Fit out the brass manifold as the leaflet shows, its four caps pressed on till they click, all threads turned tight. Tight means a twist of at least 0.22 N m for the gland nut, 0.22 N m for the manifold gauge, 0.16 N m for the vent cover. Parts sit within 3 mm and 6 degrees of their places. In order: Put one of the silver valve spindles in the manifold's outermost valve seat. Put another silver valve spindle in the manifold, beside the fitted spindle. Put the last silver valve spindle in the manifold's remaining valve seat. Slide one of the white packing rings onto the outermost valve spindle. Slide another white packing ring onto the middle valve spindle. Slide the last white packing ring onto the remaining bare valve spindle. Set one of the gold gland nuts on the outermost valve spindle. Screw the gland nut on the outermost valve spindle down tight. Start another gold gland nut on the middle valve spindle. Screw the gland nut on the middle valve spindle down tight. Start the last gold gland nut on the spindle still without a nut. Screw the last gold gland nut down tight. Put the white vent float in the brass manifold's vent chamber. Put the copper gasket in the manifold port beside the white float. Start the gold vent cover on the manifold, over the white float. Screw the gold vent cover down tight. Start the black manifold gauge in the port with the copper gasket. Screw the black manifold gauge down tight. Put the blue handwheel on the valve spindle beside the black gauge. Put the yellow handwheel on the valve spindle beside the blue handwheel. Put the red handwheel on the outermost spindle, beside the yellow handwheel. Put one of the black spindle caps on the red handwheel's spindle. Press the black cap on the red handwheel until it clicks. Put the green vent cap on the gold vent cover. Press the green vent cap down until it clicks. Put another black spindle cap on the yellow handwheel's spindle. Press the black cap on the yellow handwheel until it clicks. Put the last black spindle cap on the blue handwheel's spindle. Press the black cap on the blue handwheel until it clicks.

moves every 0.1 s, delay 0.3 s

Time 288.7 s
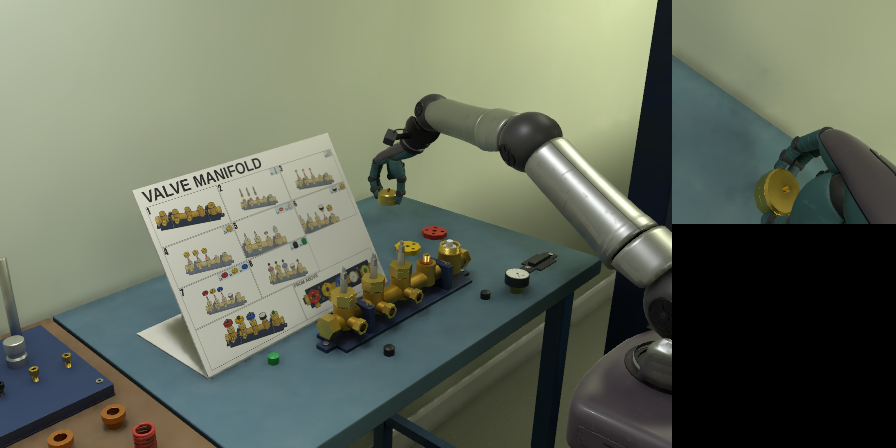C522 R532637638501600500431501572041t515516625i524573625m506573626r490540559l479539554e581577537

R512487456499461499500
R512488455499461498500
R512488455499461498500r500502499l500501499
R512488455499461498500
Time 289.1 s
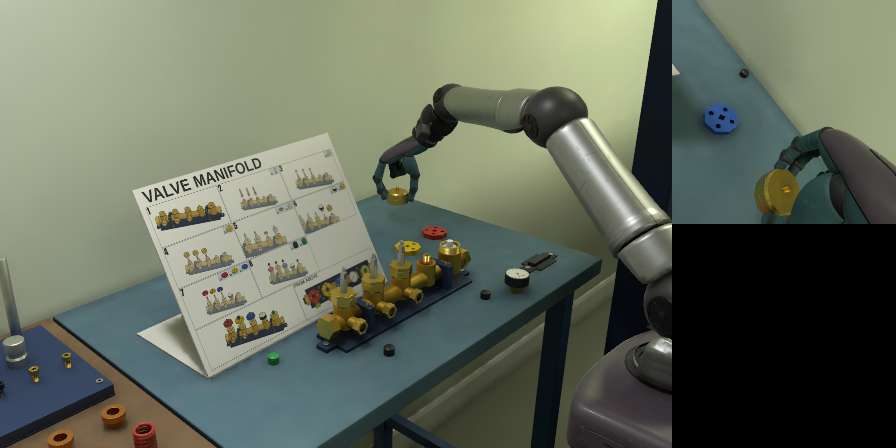C522 R536632623503600500405503532041t515516625i524573625m506573626r490541557l478541552e590565534

R512488455499461498500
R512489455499461498500
R513489455500461498500
R513489455500461498500
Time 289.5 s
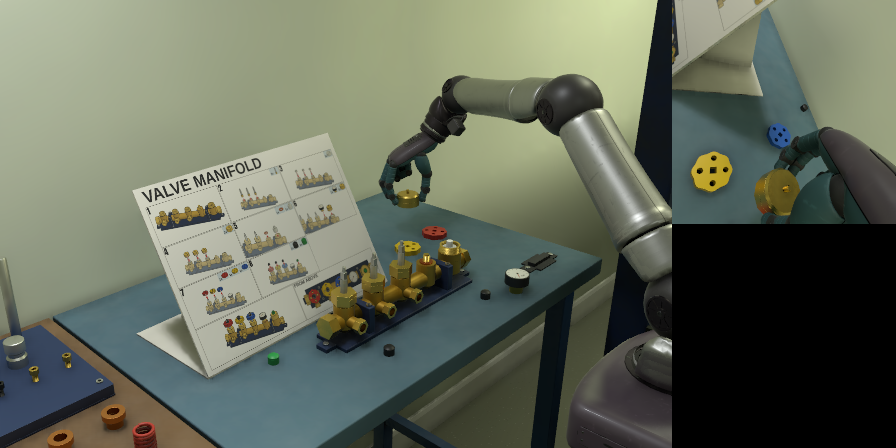C522 R540628607505600502401505486041t515516625i524573625m506573626r490543556l478542551e594561532

R513489455500461498500
R513489455500461498500
R513490455500461498500
R513490455501461499500e497485480
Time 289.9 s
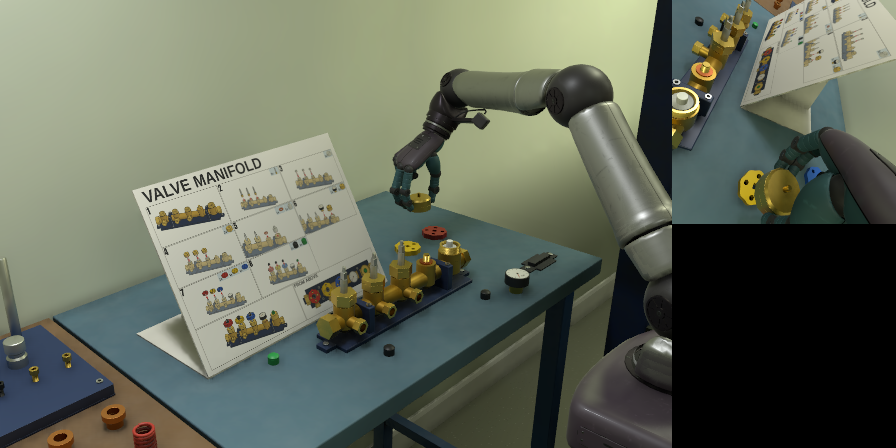C522 R543625594505600504415507447041t515516625i524573625m506573626r490543556l478542551e595557529

R512491455501461499500
R513491456501462499500
R512493458500464498500
R512497463501468498500
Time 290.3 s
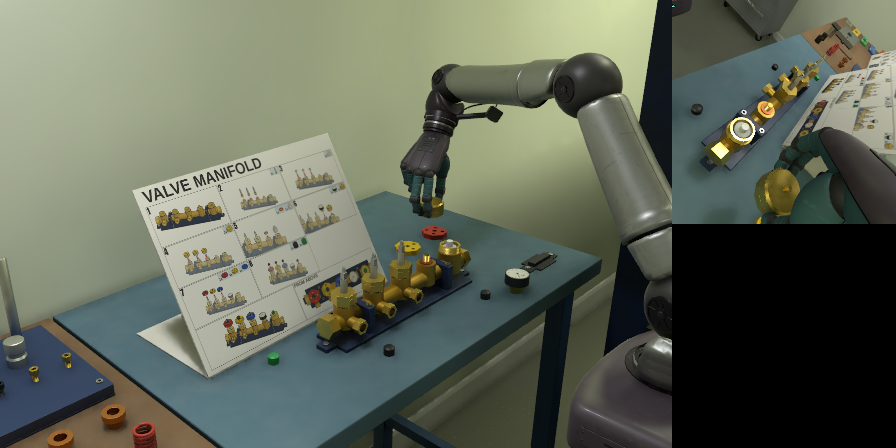C522 R548621577503600509454509412041t515516625i524573625m506573626r490543556l478542551e596550521

R509502469501473499500
R508507475500478499500
R505513483500486500500
R503517491500492500500
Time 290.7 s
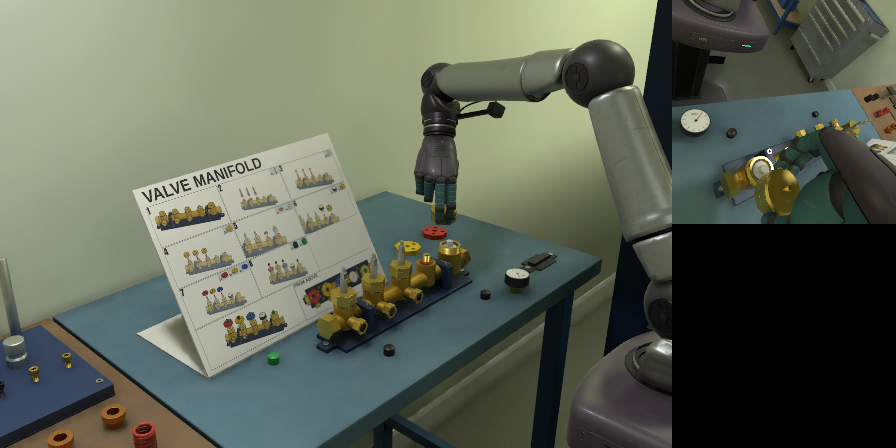C522 R551619564501599511490511401041t515516625i524573625m506573626r490543556l478542551e596546515

R502513496500497500500
hold
Rt499509498
hold
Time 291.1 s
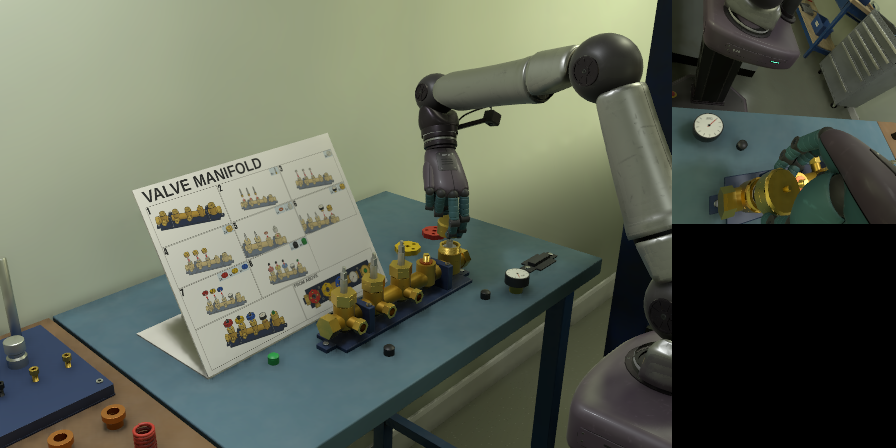C522 R553624557499599511511512401041t515516625i524573625m506573626r490543556l478542551e597544512

hold
hold
R501499500
R501499501
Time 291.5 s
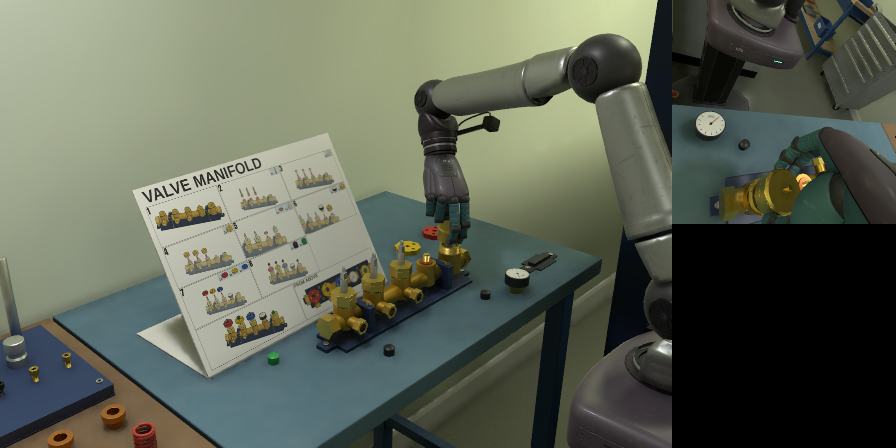C522 R553625557499599511511511401041t514516624i524573625m506573626r490543556l478542551e597544512

hold
hold
Rt501510499m500494498
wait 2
R502500498
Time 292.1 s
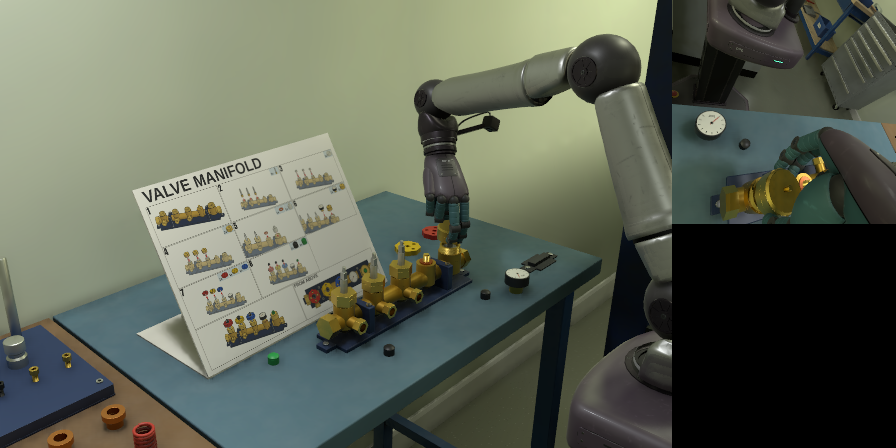C522 R553625558499599511511511401041t514516624i524573625m506573626r490543556l478542551e597544512

R502502497
R502504497
R501505498
R501505499
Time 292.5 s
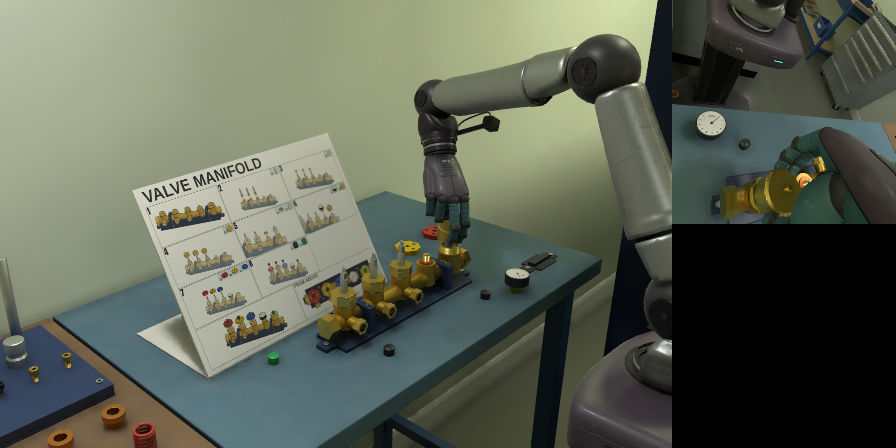C522 R553625557499599511511511401041t514516624i524573625m506573625r490543556l478542551e597544512

R501505499
R501505499
R501504500
Rt502510499
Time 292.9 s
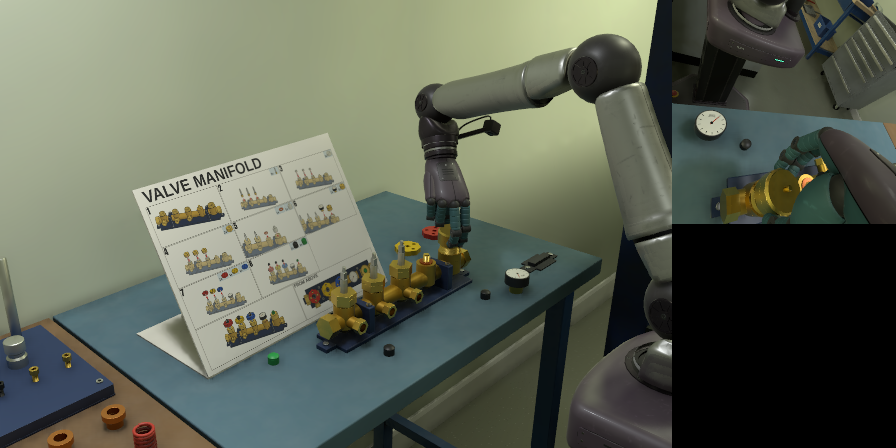C522 R553627557499599511511511401041t514516624i524573625m506573625r490543556l478542551e597544512

R501501502
R501500502499500500500
R501500502496500500500
R501500502493500499500
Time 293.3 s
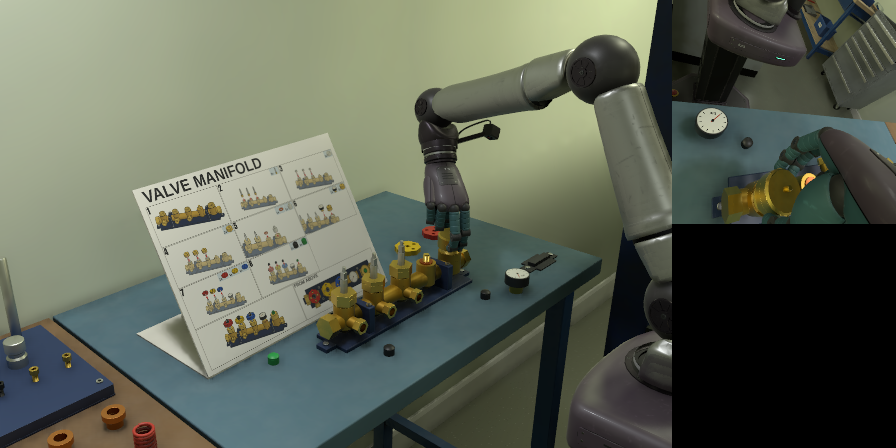C522 R553629557499599511511511401041t515516624i524573625m506573625r490543556l478542551e596545512

R501501502491500499500
R500503501492500499500
R500503500
R501503499
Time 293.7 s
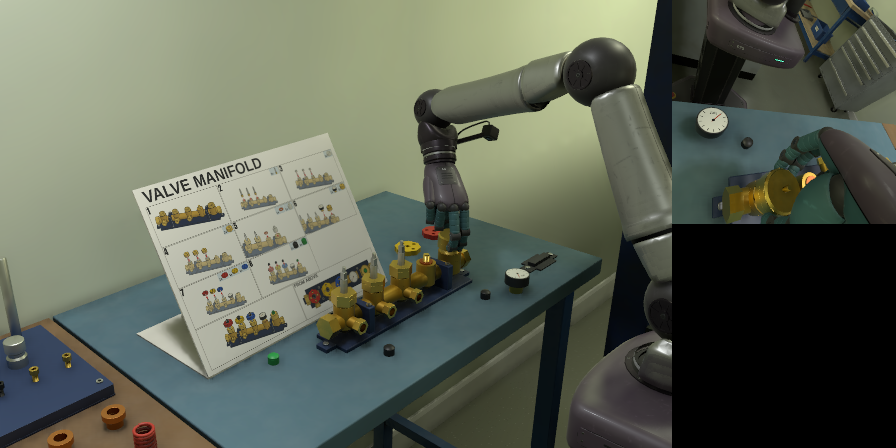C522 R553629558499600506511506401041t515516624i524573625m506573625r490543556l478542551e595547516

hold
hold
hold
R501501500500505500500t500516498i499494499m500493498r500500501l501500501
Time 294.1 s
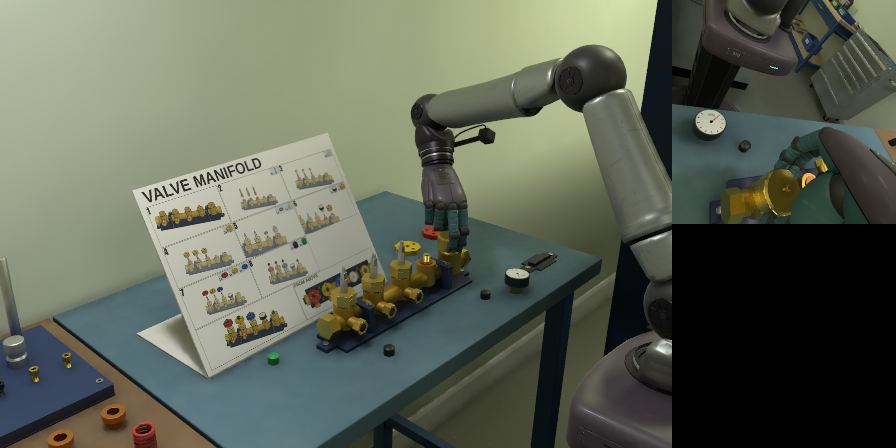C522 R553630558500600500511500401041t515516624i524573625m506572625r490543556l478542551e595549518

R501501500500512500500t501523496i499490499m499490497
R501501500500523500500m499489497
R501501499500532500500t502523495i499490498r500500499
R500502499500545500500l500500499
R500502500500555500500e516482479
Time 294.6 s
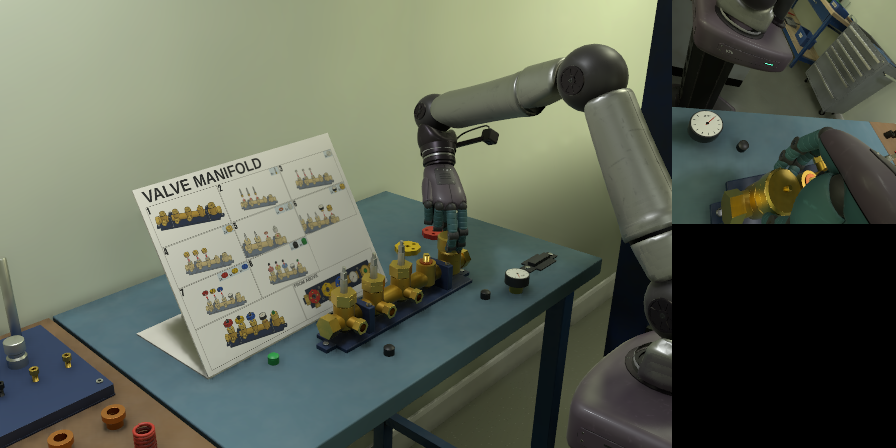C522 R553630558500600500499500400040t515517624i524572626m506572625r490543557l479542552e596548518

R501501500500562501500
R501501500500564501500
R501501500500565501500
R501501500500565500500
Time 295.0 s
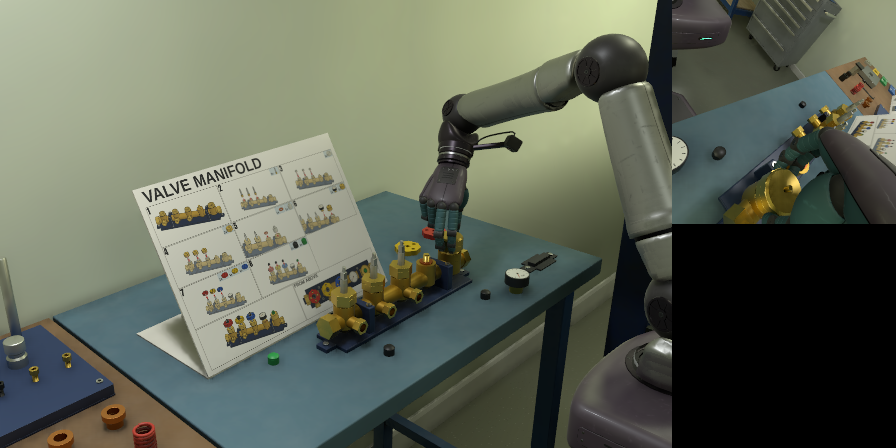C522 R553630558501600500443500418040t515517624i524572625m506572625r490543556l478542551e601542511

R501501500500565500500
R501501500501564500500
R502501500501561500500
R502501500501558500500
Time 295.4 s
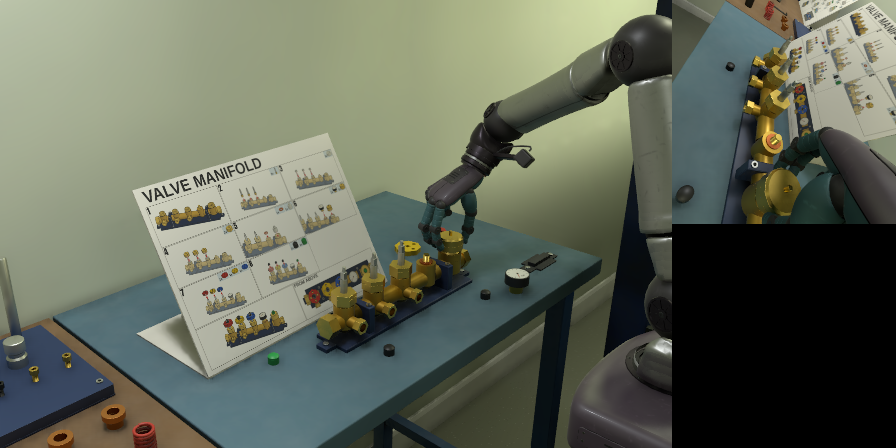C522 R553630558500600499402500481040t515517624i524572625m506572625r490543556l478542551e608535497

R502502499501550500500
R502502499501541500500
R502502499500533500500
R502502499500529500500
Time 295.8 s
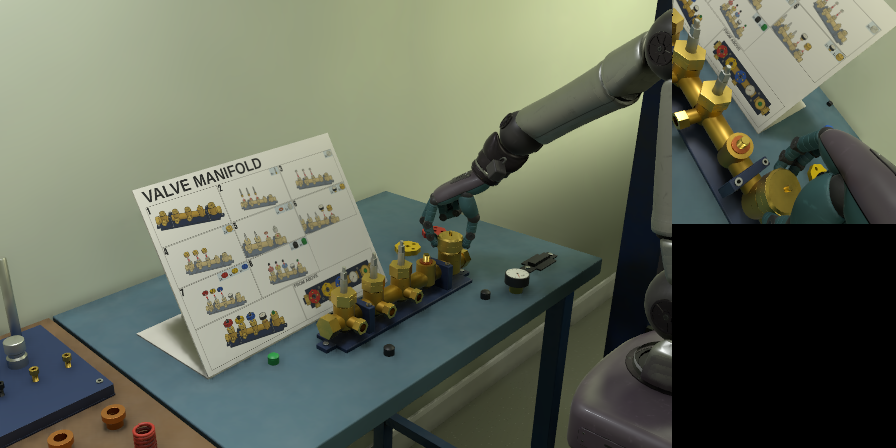C522 R553630558501600500412501548040t514517624i524572625m506573625r490543556l478542551e613531482

R501502499500528500500
R501502499500528500500
R501502499500528500500e489500490
R501502499500528500500
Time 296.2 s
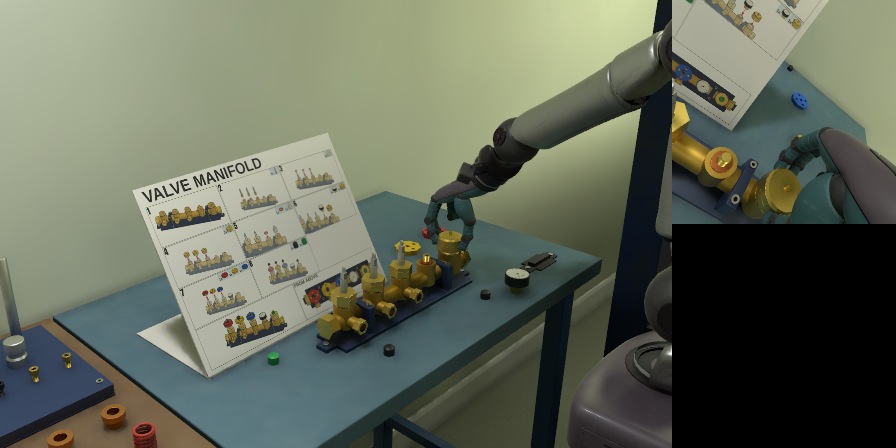C522 R553630558500600500436500577040t514518624i524572625m506573625r490543556l478542551e613530477

R501502499500528500500
R501502499500532499500
R502502499500540499500
R502502499500549499500
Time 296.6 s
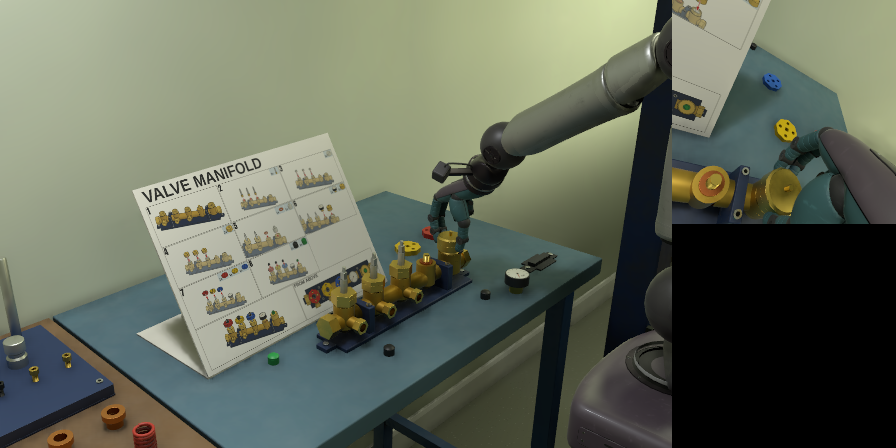C522 R553630558499600500465500594040t514518624i524572625m506573625r490543556l478542551e610530474

R502502499501556499500
R502501499500561499500
R501501499500564499500
R501502499500565500500
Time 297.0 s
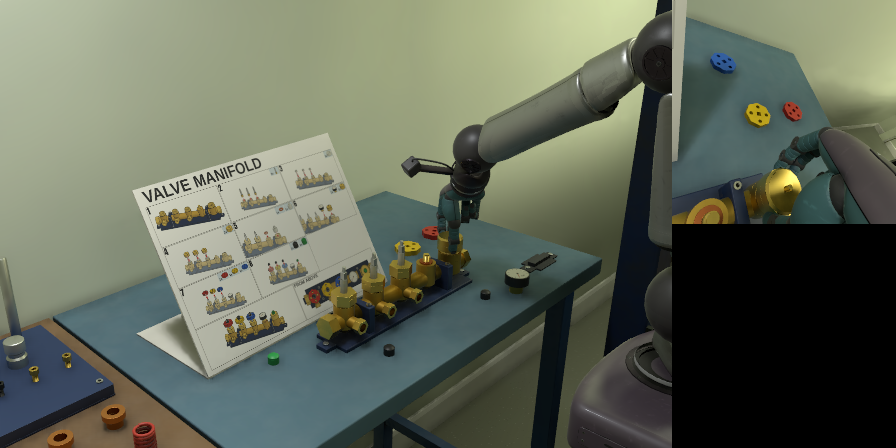C522 R553630558500600500518500598040t514518624i524572625m506573625r490543556l478542551e598533471

R501502499500564500500
R501502499500564500500
R501501499499564500500
R501502499499563500500
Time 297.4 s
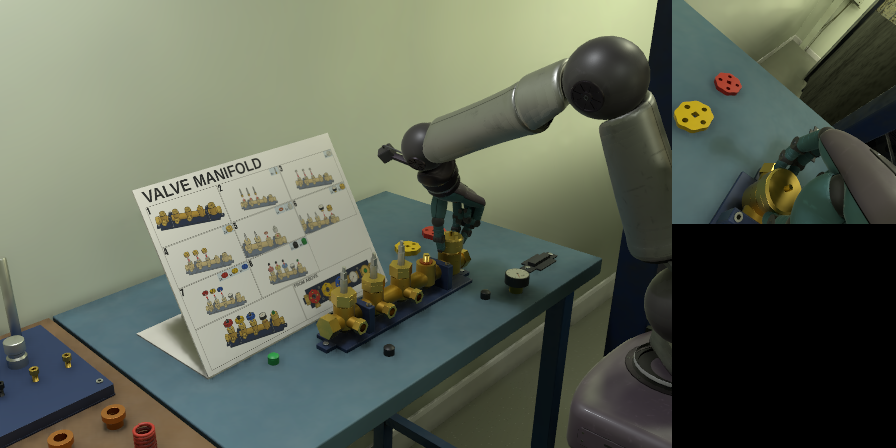C522 R553630558500600501575500566040t514518624i524572625m506573625r490543556l478542551e582539471

R501502499499556500500
R501501499499545500500t503522496i498489498
R501501499499528501500
R501501499499514501500
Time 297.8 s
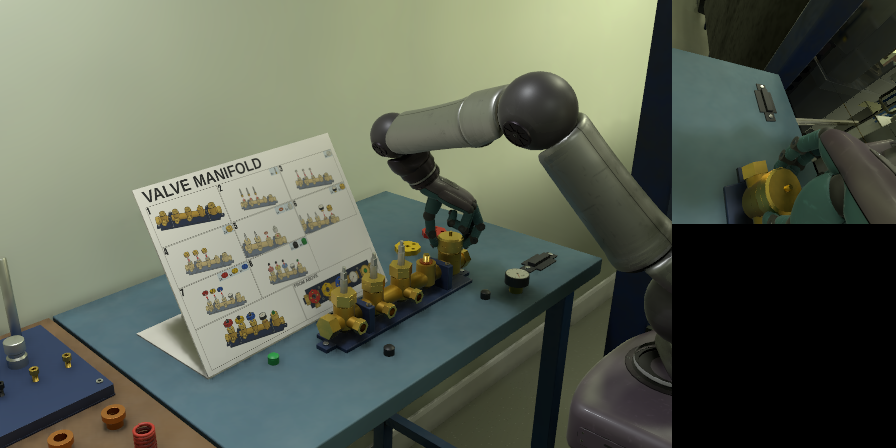C522 R553630558500600501599500488040t514518624i524572625m506573625r490543556l478542551e563553482

hold
hold
hold
R501499500500500500500
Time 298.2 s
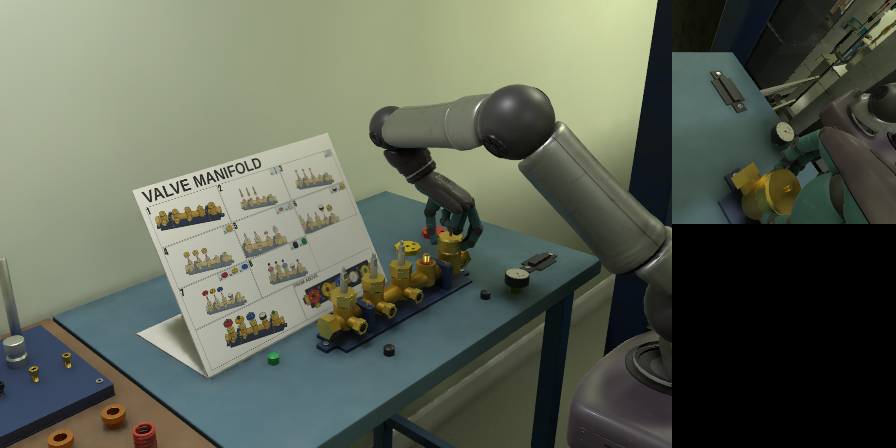C522 R553630558500600500593500464040t515517624i524572625m506573625r490543556l478542551e560556487

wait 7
R501501500500498500500t501515497i499492498m500491497
R501502499500495500500t500505500i500498500m500497500
R501502499500487500500t500499500i500501500m500501500
R501502500500478501500t500497500i500504500m500504500
R501501500500462501500t499496500i500506500m500506500
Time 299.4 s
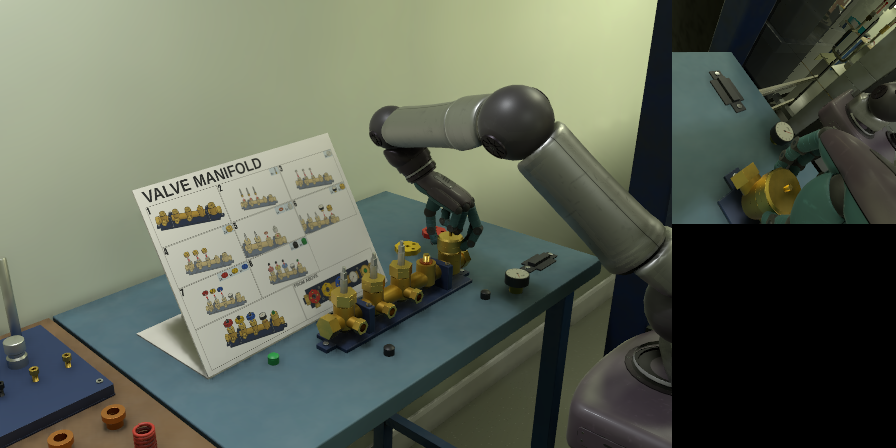C522 R553630558501600500594500465040t515517624i524573625m506573625r490543556l478542551e560556487

R501499500500447500500t499494500i500508500m500508500r500497503l500499501
R501499500500437500500t500497500i500505500m500505500r500498506l501498505
R501499500500434500500r500499505l500498504
R501499500501433500500t500501500r500500503l501499506
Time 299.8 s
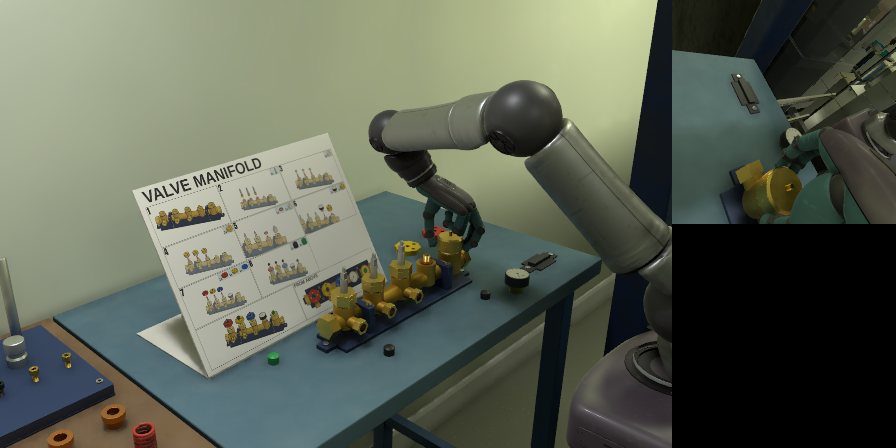C522 R553631558500600500600500495050t515513625i524578626m506578625r490543556l478542551e565551480

R501499500501433500500r500500502
R500499499501433500500r500500502l500499504
R500499500501434500500m501500500r500500502l500500502
R500499499501439500500r500500502l500500501
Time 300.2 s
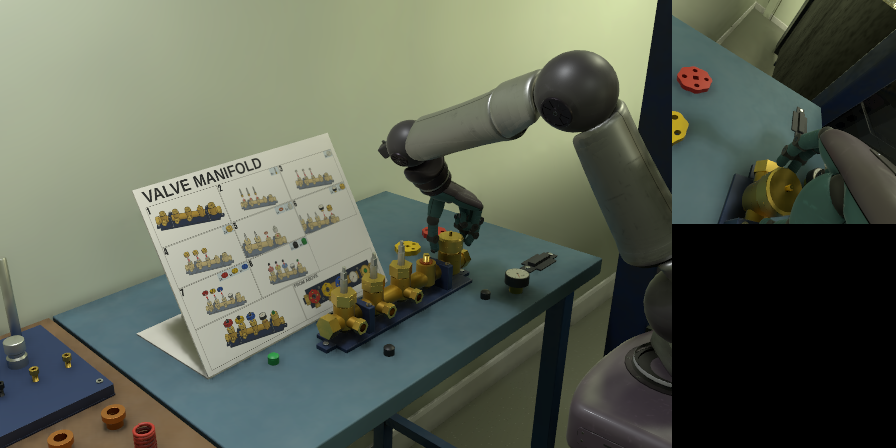C522 R553631558500600499574501568055t515511625i524582626m506582625r490540562l479540557e582539471

R501499499501446501500r500500502
R501499499500452501500r500500502
R501499500500460501500
R501498501501466501500
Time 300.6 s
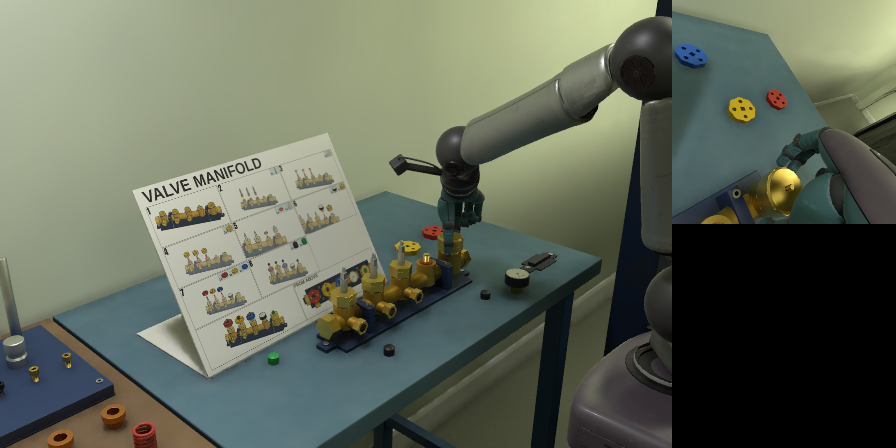C522 R553631558501600499506501600055t515512625i524582626m507582625r490540565l479539560e603532472

R502498501501470501500
R502498501501471501500
R502499500500471500500e512500512
R501499500500470500500
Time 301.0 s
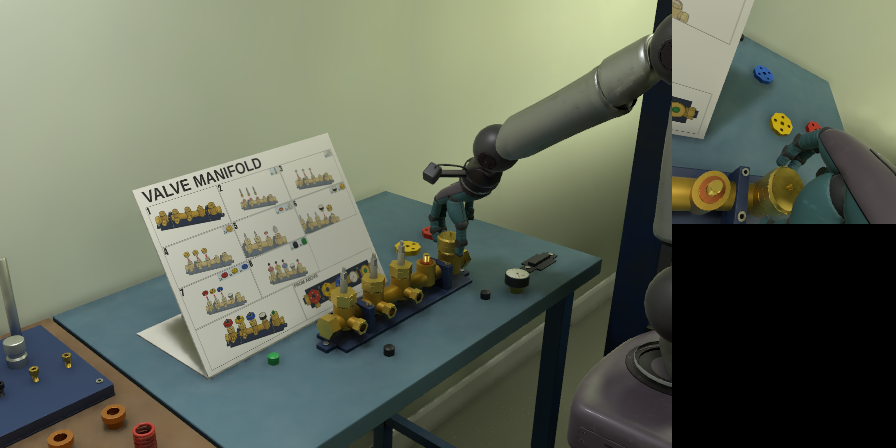C522 R553631558500600499459501591055t515512625i524582626m507582625r490540566l479539560e611530475

R501499500500469500500e509501516
R500498500500469501500
R500498500500467501500
R501499500500459501500e501504528
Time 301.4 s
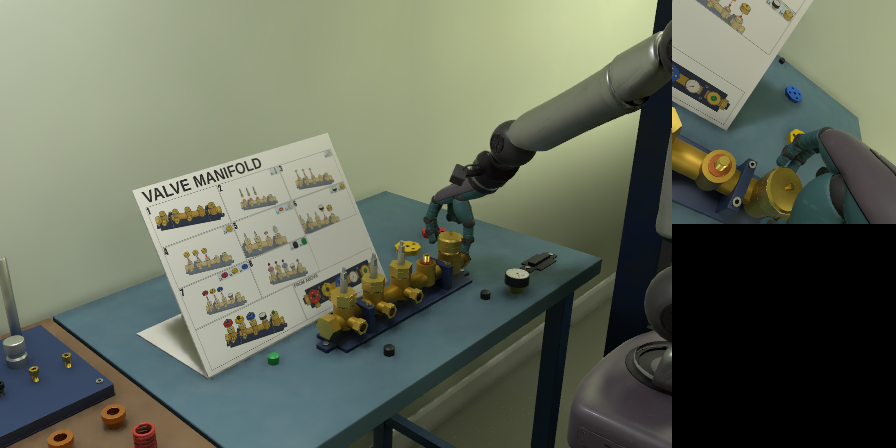C522 R553631558501600499430501572055t515512625i524582626m507582625r490540566l479539560e614531479

R501499500500449501500
R501499500500441501500
R501499500500437501500
R502500500500434500500
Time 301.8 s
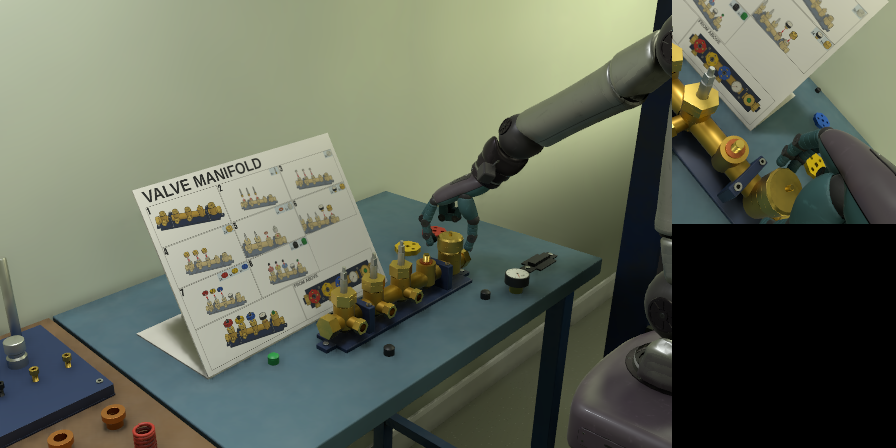C522 R553631558501600500406501535055t515512625i524582626m507582625r490540566l479539560e615532488

R502500500500434500500
R502500499499433500500
R503500499499433499500
R503501499500433499500
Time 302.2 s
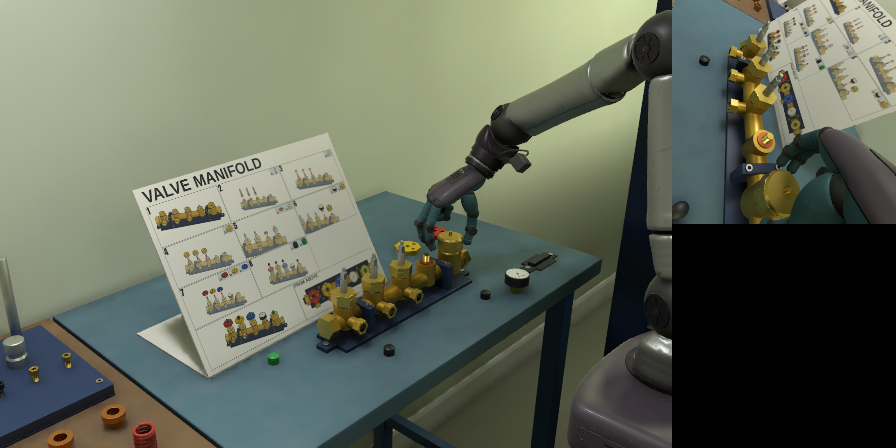C522 R552630558500600501408500461055t515512625i524582626m507582625r490540566l479539560e612538506

R503501500500435499500
R502500500500443499500
R502500500500455498500
R501500500501472498500
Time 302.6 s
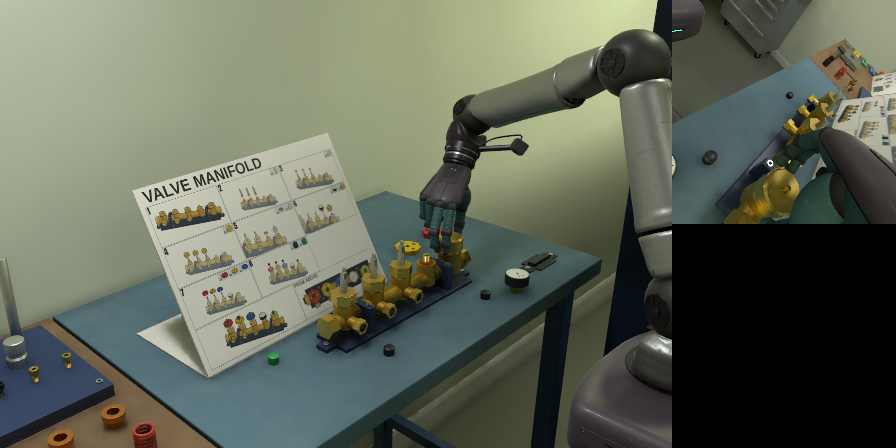C522 R553630558499600500464500407055t515512625i524582626m507582625r490540566l479539560e606546520

hold
R501499500500496499500
hold
hold
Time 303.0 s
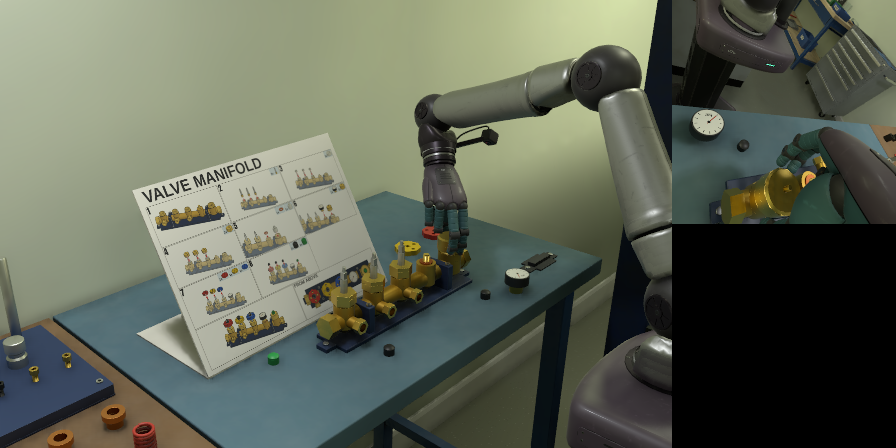C522 R553630558499600500513500401055t515512625i524582626m507582625r490540566l479539560e601550523

Rt500505500i500495500m500495500
hold
R501500499t500505500i500495500m500495500
Rt500504500i500494500m500495500
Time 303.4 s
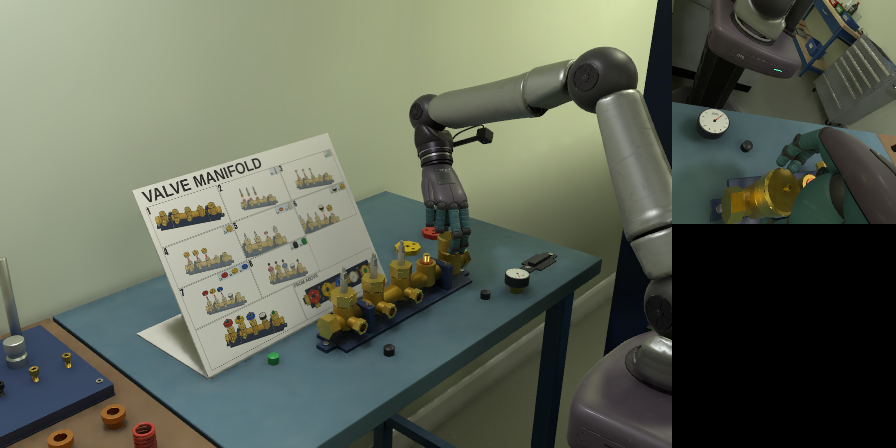C522 R553630558500600500515500401054t515512625i524582626m507582625r490540566l479539560e601551524

Rt500499500i500494500m500495500
Ri500494500m500495500
Rt500505499i499498499m500499499
Rt501515498i499496499m499496499r500500498l500500498
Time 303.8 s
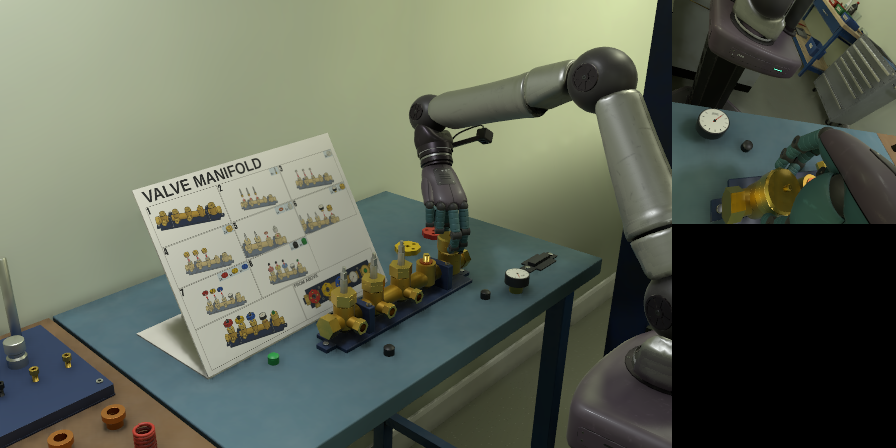C522 R553630558500600500515500401044t515516625i524575626m507575625r490540566l479539560e601551524

Rt501522496i499492498m499492497r500500497l501500497
Rt502523495i499489498m500490497r500500497
Rt501523495i499488498m500489497r500500497l501501497
R500499499500505500500r500500497
R500499499501511500500r500500497l500500498
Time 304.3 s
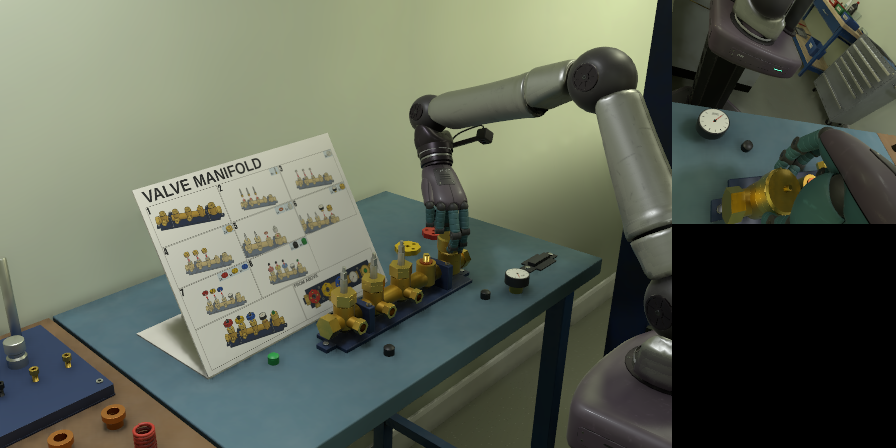C522 R553630558500600500515500401040t515518624i524573625m506573625r490540564l479539557e601551524

R500500499501521500500r500500497l500500498
R500500499500531500500
R500500499500543501500r500501497l500501498
R500500499500554501500
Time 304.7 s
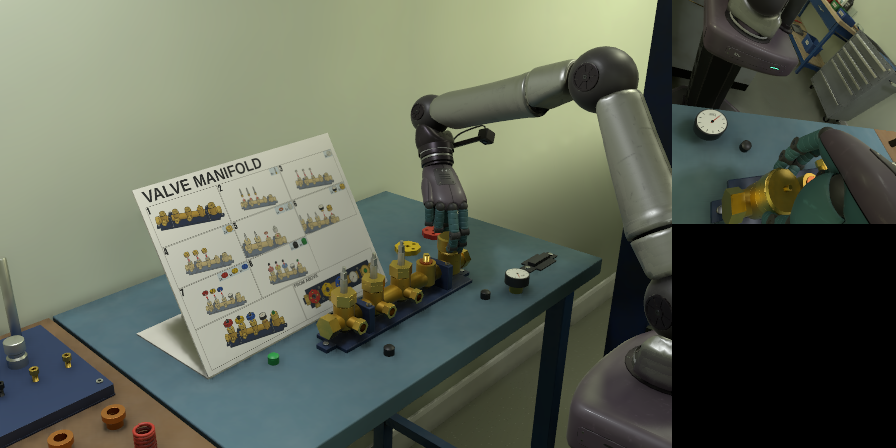C522 R553630558500600500507500400040t515518624i524572626m506573625r490540560l479540554e602550523

R500499500501561501500e519475467
R500499500500564500500t502523495r499501499l500501499
R500500500500564500500
R500500500500564501500
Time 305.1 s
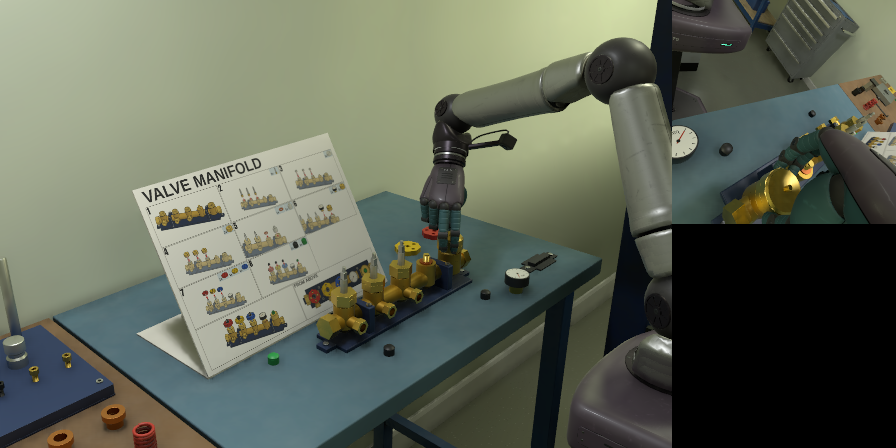C522 R553630558500600500455500411040t515517624i524572626m507573625r490541557l479541552e609543516

R501500500501564501500r500501499
R501500500501564500500
R501500500501561500500
R501500500501557500500
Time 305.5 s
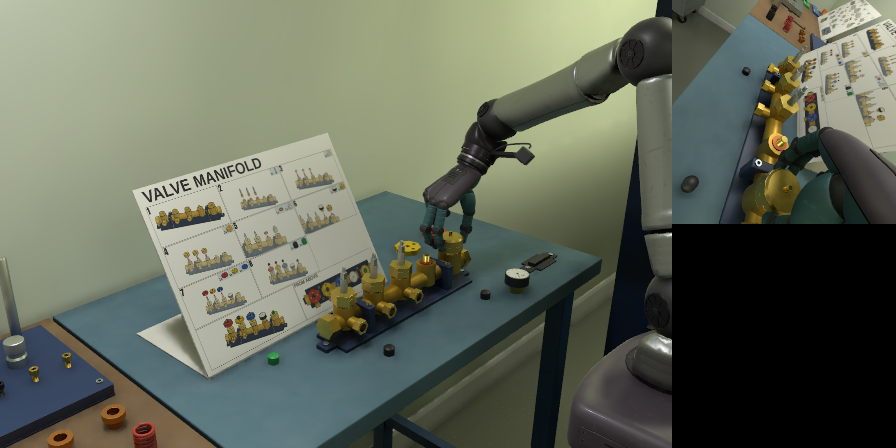C522 R553630558500600499405500468040t515517624i524572626m506573625r490542556l478542551e613535500

R501500500501550500500
R501500500501541500500
R501500500501534500500
R501500500501530499500e494499483
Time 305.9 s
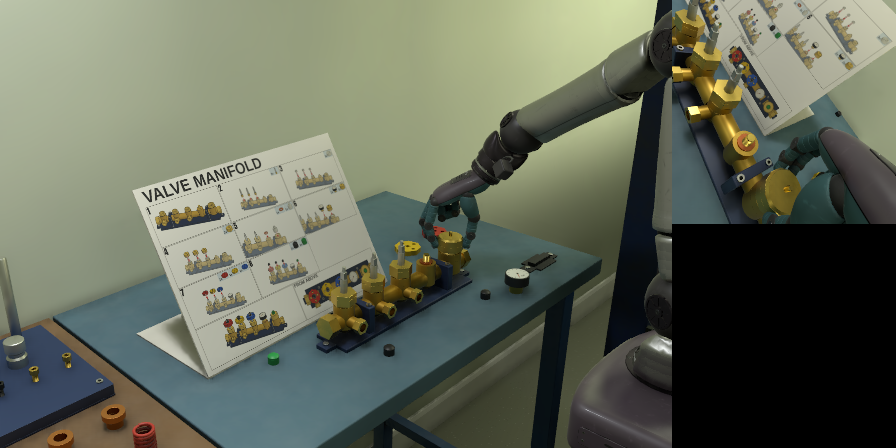C522 R553630558500600499405500532040t514518624i524572626m506573625r490542556l478542551e615531487

R501500500500529499500
R501500499500529500500e489500486
R502500499500529500500
R502500499500529500500
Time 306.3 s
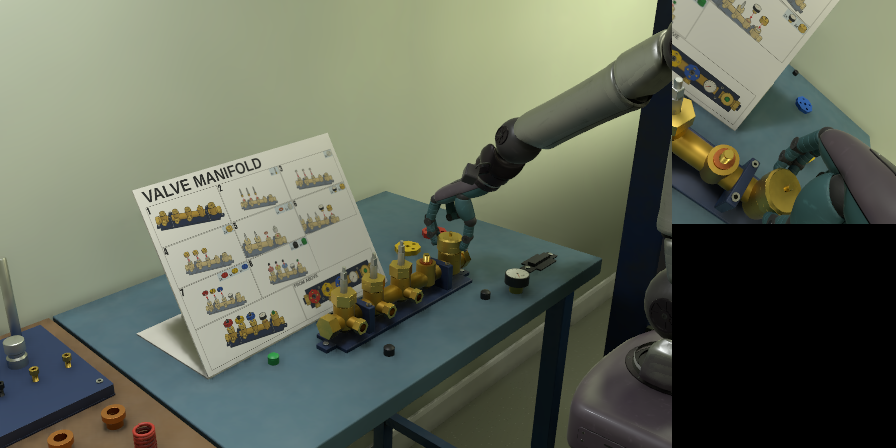C522 R553630558500600500432500573040t514518624i524572626m506573625r490542556l478542551e614530478

R502500500500529499500t504522495i498488497r500501500
R502500500500534499500
R502500500500541499500
R502500500500549499500e462507494
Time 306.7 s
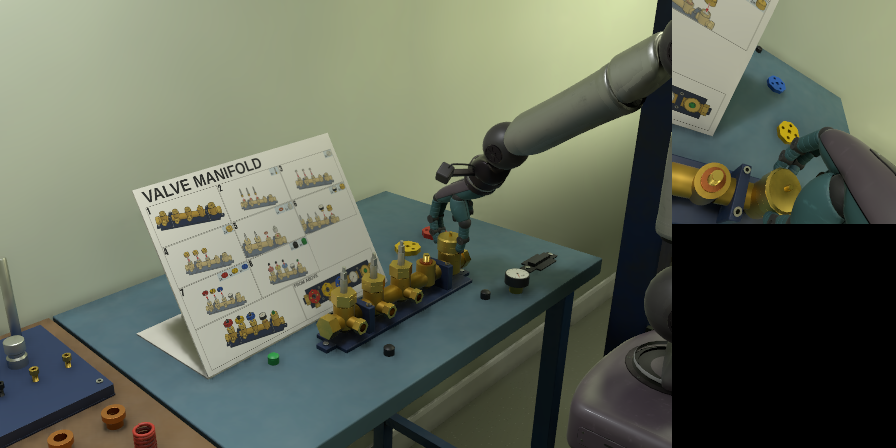C522 R553630558499600500461500592040t514518624i524572626m506574625r490542556l478542551e611530475

R502500500500556499500
R501500500500561499500
R501500499500564499500
R501500499500564499500
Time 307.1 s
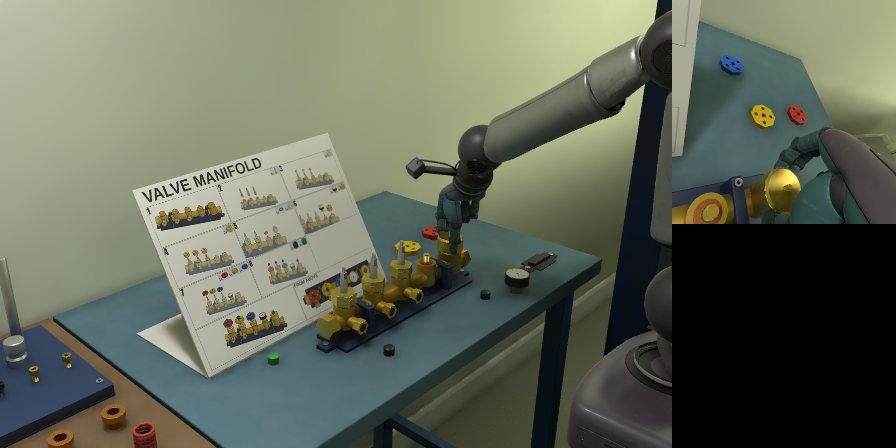C522 R553630558499600500510501599040t516518624i524573626m506573625r490543556l478542551e600532473

R502500499500564500500
R501500499500564500500
R501500499499564500500
R501500499499562500500
